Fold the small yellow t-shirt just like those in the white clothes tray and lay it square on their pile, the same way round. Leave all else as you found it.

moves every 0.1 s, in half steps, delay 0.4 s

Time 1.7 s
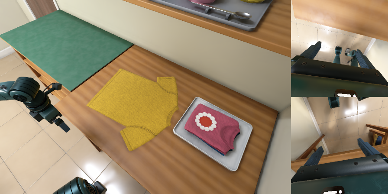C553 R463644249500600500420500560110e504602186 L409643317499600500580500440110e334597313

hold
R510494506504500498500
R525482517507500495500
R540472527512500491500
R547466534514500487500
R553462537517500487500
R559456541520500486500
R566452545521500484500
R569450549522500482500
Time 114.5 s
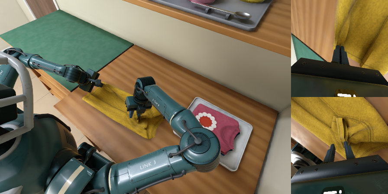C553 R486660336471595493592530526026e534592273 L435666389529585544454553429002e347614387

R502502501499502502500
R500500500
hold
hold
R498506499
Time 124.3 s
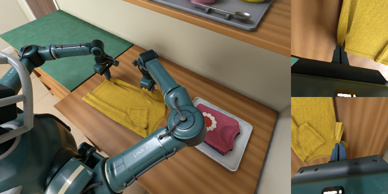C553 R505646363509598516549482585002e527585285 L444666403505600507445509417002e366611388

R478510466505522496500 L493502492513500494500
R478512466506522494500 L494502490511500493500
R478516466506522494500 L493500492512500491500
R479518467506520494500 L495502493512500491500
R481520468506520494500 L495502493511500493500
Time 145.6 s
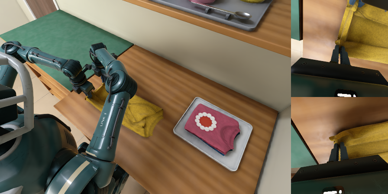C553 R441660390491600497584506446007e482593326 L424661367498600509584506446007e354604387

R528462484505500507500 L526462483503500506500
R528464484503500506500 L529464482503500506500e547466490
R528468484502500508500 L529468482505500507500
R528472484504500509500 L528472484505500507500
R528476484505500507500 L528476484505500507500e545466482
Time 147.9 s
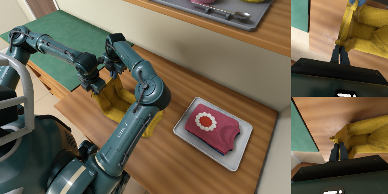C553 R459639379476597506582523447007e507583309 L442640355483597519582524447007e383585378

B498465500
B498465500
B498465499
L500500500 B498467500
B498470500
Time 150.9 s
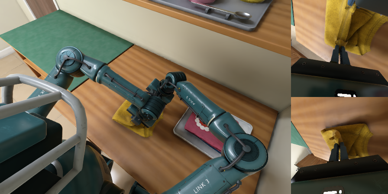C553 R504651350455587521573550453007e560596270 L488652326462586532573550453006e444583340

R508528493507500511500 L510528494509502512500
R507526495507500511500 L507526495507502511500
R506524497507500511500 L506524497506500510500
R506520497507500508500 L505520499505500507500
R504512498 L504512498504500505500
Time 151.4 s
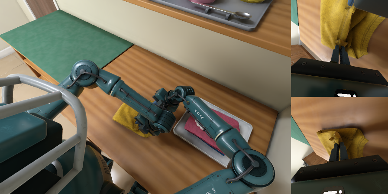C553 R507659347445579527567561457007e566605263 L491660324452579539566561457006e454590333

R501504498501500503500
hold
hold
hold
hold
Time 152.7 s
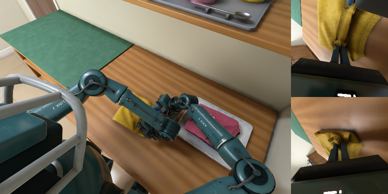C553 R509664347442576529564565459016e567609261 L493664323449576541564565459006e457594331

R506500497487500479505 L506502497487500479517
R506500497487500479500 L507500495487500479500
R506500497487500479505 L507500495487500479506
R507500495487500479500e476468526 L506500497487500479500
R506500497488500481500e477470524 L506500497488500481500
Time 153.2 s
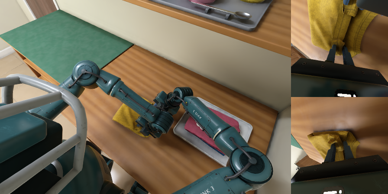C553 R510664346457588519575546452031e563601267 L494665322465589530575546452030e450592339

R504500498494500487500 L504500498493500489500
R501500498
hold
hold
hold
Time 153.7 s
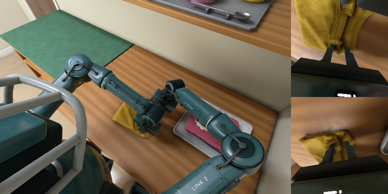C553 R512664345473596509581528448036e558594273 L496664321481596521581527448036e443591345

hold
R506502497493500492500 L506502497494500490500
R510502494486500480500 L511504493489500480500
R511502493483500477500 L511504493484500475500
R512502491485500478500 L514502492485500478500
R515502490490500485500 L515502490490500485500
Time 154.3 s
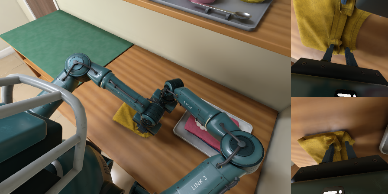C553 R513664344476597508582525448036e557593274 L496665320483597519582525448036e442591346

R517502491495500493500 L517504491495500493500
R518502489 L518504489
R518502489499500497500 L518502489499500497500
R515502490499500497500 L515502490498500496500
R515502490498500496500 L515502490
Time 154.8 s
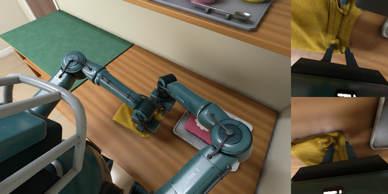C553 R516664342491600497584506446036e553590278 L500666318499600509584506446036e437594351

R515502490 L517502491499500497500
R516502488498500499500 L518502489499500497500
R518502489498500499500 L516504488498500496500
R517502491498500496500 L515504490
R517502491 L517502491499500497500
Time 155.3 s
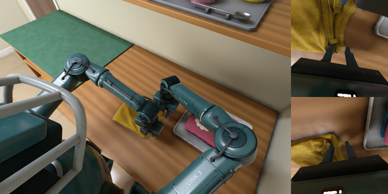C553 R520665339493600495584503446036e555590276 L504666315501600508584503446036e440595349

R515500490499500497500 L517498491499500497500
R518486489 L515482490
R515468490498500499500 L515466490e508480486
R508462493 L510460494e501476489
R503466499 L504466498e499482495
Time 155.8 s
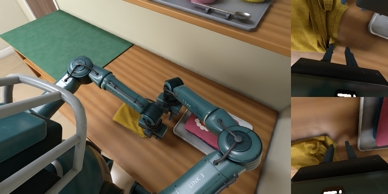C553 R525665336495600494584501446036e556590273 L509667313504600506584500446036e443597347

R499470502 L500468500e494484499
R499468502 L500468500
R500468500 L500470500
R500472500 L500472500
R500482500 L500482500
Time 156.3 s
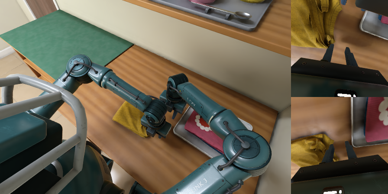C553 R527657335496600493584500446036e557586270 L511658311504600506584500446036e444592345

hold
L500500500
hold
R499500502500500500503
R493500505501500498500
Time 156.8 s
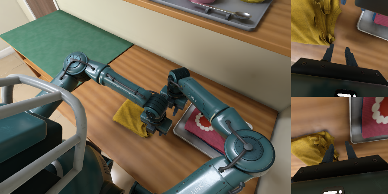C553 R527651335496600493584500446036e556584269 L511652311504600506584500446036e443589345

R483500509499500497503
R478498515500500496500
R475498516500500496504
R472498516500500496500e475488523
R471500518500500496504
R470504520501500494500
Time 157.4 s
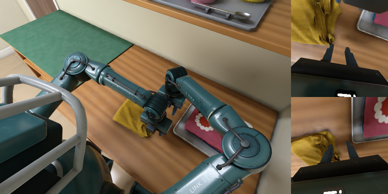C553 R524651337498600493584498446042e554583272 L511652311504600506584500446036e443589344

R468508519501500494500
R469512517500500496500
R470516515499500497500
R473518515
R476518514500500500503
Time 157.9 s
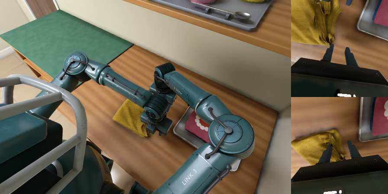C553 R516652342503600494584494446050e547581279 L511652311504600506584500446036e443590344

R478518510
R482516508
R489510503
R497504501
hold
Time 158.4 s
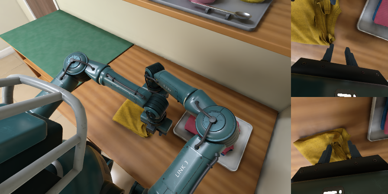C553 R509656346504600493584493446053e543584285 L511652311504600506584500446036e443590344

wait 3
R500508500
R500516500
R498522499
R498520499
R500520500
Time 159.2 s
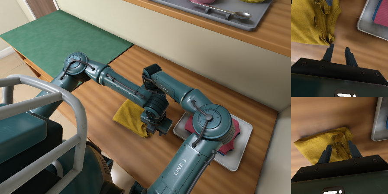C553 R508658346504600493584493446053e542584286 L511652311504600506584500446036e443590344

R501518498501498498493
R501512498
R501504498500500500494
hold
R503500499500500500494
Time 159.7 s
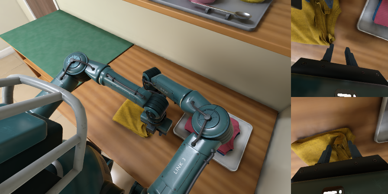C553 R508663346504600493584493446051e542587287 L511652311504600506584500446036e443590344

R503500499
R503500499500500500494
R503500499
R502500497500500500490
R502500497500500500490
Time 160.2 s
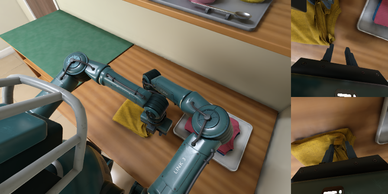C553 R508664346505600494584493447035e543587287 L511652311504600506584500446036e443590344

R503500499500500500495
R503500499
R503500499500500500495
hold
R503500499500500500496
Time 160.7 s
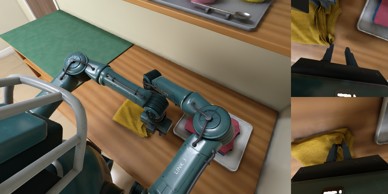C553 R509664345504600494584493447018e543587287 L511652311504600506584500446036e443590344

hold
R502500497
R501500498
hold
R500500500500500500490
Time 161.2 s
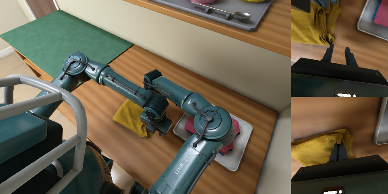C553 R509664345504600494584493447005e544587286 L511652311504600506584500446036e443590344

hold
R500500500
hold
hold
hold
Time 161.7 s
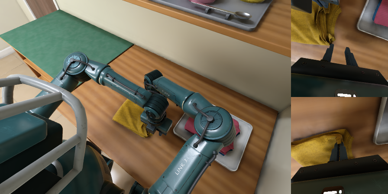C553 R509664345504600493584493447004e544587286 L511652311504600506584500446036e443590344

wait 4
R503500499503500506500
R504498498508500514500
R506498497511502518500 L500500500
R508498498512502519500
R508498498513500521500
R508498498514500524500
R508498498516500525500
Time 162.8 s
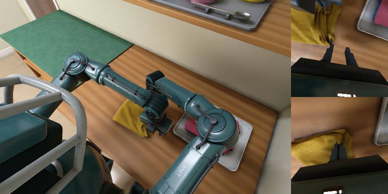C553 R510664344498600497584500446004e548588282 L511652311504600506584500446036e443590345

R508500498516500525500
R508500498517500526500e538526455
R509500496516500528500
R511502497516500528500
R510504499516500525500
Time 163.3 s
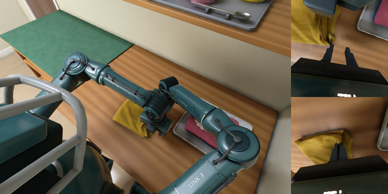C553 R512663344478597510582524448004e559594271 L511652311504600506584500446036e443590345

R508504498516500525500
R506502497516500525500
R508504498515500522500
R507504500514500520500
R504504500512500519500
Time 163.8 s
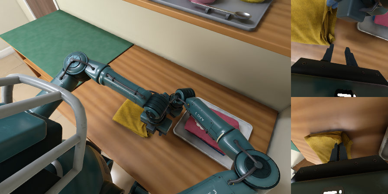C553 R515663343456586524573550453004e567603260 L511652311504600506584500446036e443589345

R505502499509500517500
R503502499506500510500
R502500501
hold
hold
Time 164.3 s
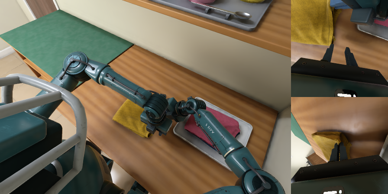C553 R516664343441573534561569461004e570612252 L511652311504600506584500446036e443589345

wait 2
R501500498498500496510
R505500496493500492513
R506498497493500492500
R506498497494500490508
R505500496494500490500
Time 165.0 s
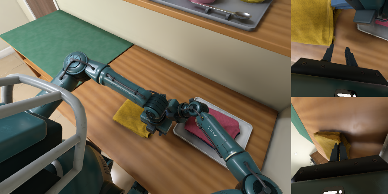C553 R517664343439571535560570461004e570612252 L511652311504600506584500446036e443589345

R505498496493500489500
R507496495491500488500
R512494495488500484500
R514494492488500481500
R514494492488500481504e490466513
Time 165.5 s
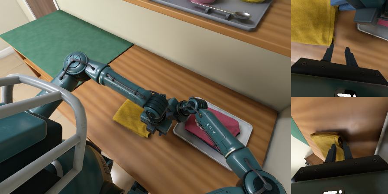C553 R518664342446579530566562457022e569608254 L511652311504600506584500446036e443589345

R512494491489500482500
R513492494489500482507
R511486501488506481500
R510480510486512480503
R510476515485514482500
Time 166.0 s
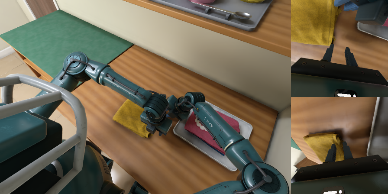C553 R522663340459589522575546452026e567601257 L511652311504600506584500446036e443589345

R510476515487514483504
R510476515487514483500
R510476515485514482503
R510474515485514482500
R510476515488512484500
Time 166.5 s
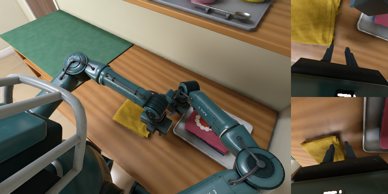C553 R525658342476596513575527440037e562592264 L511652311504600506584500446036e443589345

R507486508493506489500
hold
hold
R500500500
R500500500500502500500 L499500502498502499500
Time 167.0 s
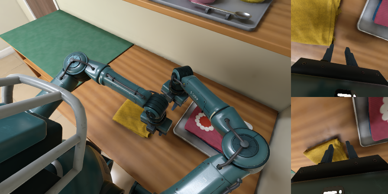C553 R527652345491600503571509430040e555586272 L511652311504600506584500446036e443589345

R497500501498506499500 L492496509498508499500
R496502502497510498500 L483494518497514501500
R494502503495514497500 L477492524497520501500
R495504504492518498500 L475492527497522501500
R495502504490520497500 L474490529497524501500
R494504503490520497500 L473490531497524501503
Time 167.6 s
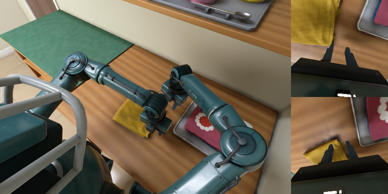C553 R527652345492600502569507428040e555586273 L510652313504600505582499443036e441590347

R492504502490522497500 L472490532497526501500
R492504502490522497503 L471490534496528500500
R493504505490524494500 L470492536496530500500e458504522
R490504506489526496500 L468492539497530501500
R490504506489526496500 L468492539496532502500
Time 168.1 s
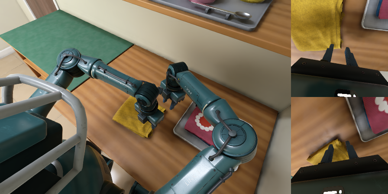C553 R525653346494600496556499417040e551585278 L503649320505600501568498427039e432591353

R493504505489528496500e474496525 L471494539495532501500
R491506504487528495500 L474496541496532500500
R490504506487528495500 L473498542497534501503
R490506506487530495500 L475500543497534501500
R490504506487530495500 L480504544495534501500
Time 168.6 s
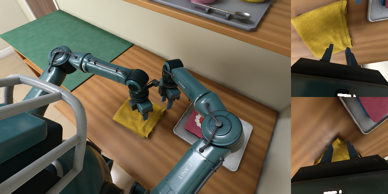C553 R523654347496599486535488407043e545585284 L495647330504600496545494411039e421594359

R490504506487530495500 L482506543495534501500
R491506504489528496500 L485508542494534499500
R491506504489528496500 L490512542490532494500
R493504505487528495503 L491514543486530492500
R490504506487528495500 L494518543483528493500e487524506
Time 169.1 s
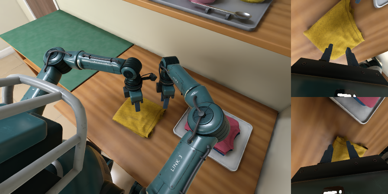C553 R520655349496597475508476403043e538587291 L489647342502600490515490402042e414598363

R491504504489526496500 L498518540483528493503
R493504505489524496500 L499520538484528491500
R493504505490524494500 L500520537484526491500
R494504503491522495500 L501520535486524492500
R494504503492520498500 L503520532488524493500
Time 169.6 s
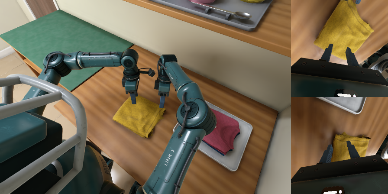C553 R518656350492594466481465408046e533591296 L487651353503597478486478403042e410605365

R494504503492520498500 L503520532488522493500
R494504503492518498500 L503518532488520493500
R495502501493516496500 L503516527490518494500
R496502502495512497500 L503514523491516495500
R497500501497506498500 L502510513495510497500
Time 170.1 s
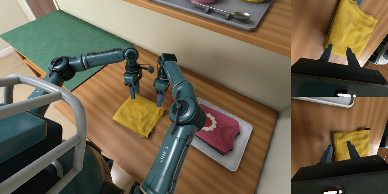C553 R516657351487591460462458418046e529595300 L487656363503593464463467413045e413612365

hold
R500500500 L500500500
hold
R500502500
R500506500 L500506500
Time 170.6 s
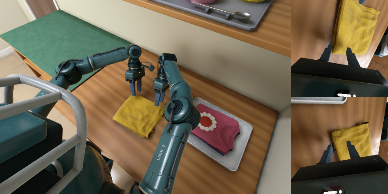C553 R515658352485589457453455424046e527597301 L488660368501589455450462422045e418615363

R500512500499502502500 L500512500
R500520500 L498518499502500501500
R498522499 L498520499
R499522497 L497520498
R499522497 L497520498
R500520500 L498518499
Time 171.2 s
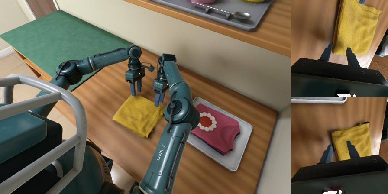C553 R515659352484589456452454425046e527599302 L487661368501590456450462422045e417616363

R500516500 L500514500
R498510499 L500508500
hold
R500500500
hold
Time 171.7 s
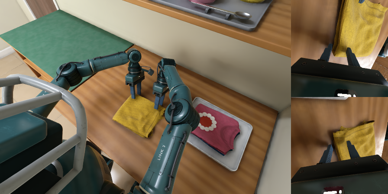C553 R515665352484589456452454425046e528601302 L487666368501590457451463422045e416618364

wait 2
L500502500
R498502499 L501504498
R499504497 L499504497
R499504497 L499504497
R501504498
L501504498
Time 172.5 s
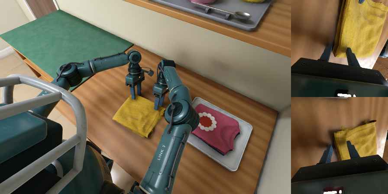C553 R514666351484589456452454425046e528601302 L487667368501590457451463421045e416619364

R498504499 L501504498
R498504499 L499504497
hold
hold
hold
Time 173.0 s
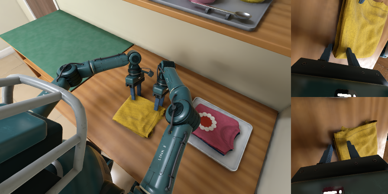C553 R514667351484589456452454425046e529601302 L487668367501590457451463422045e416619364

hold
R498502496 L500502500
R497502494500500500495 L499502497500500500495
R497504494 L498502496
R498504496499500502495 L498504496500500500492
R498504496 L498502496
R498502496500500500492 L498502496500500500493
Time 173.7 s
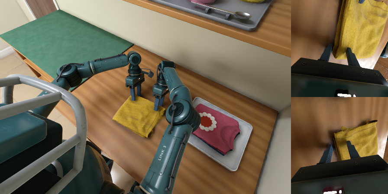C553 R514667351484589457452455425046e529601301 L487669367501590457451463421045e416620364

R497504494 L498502496
R499502495498500499497 L498502496500500500497
R499502495 L499502495
R496500495500500500495 L498502496500500500494
R496500495 L498500496
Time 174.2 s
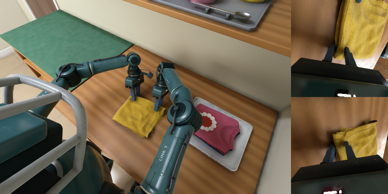C553 R513668349484589457452455425028e530600300 L486669366501590457451463421029e414620364

R498498496500500500495 L498498496500500500495
R498498496 L498498496
R498498496500500500495 L498498496500500500495
R498498496
R498500496 L499500497
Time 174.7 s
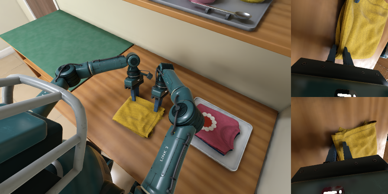C553 R513668348484588456452454425017e531599300 L485669365501590457451463421017e413620364

L498500499
L498500499
hold
R500500500500500500496 L500500500500500500496
hold
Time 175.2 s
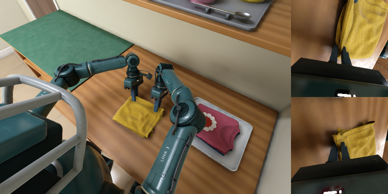C553 R512668347484588456452454425012e532599299 L485669364501590457451463421012e413620365

hold
hold
L500502500500500500495
L500502500500500500495
hold
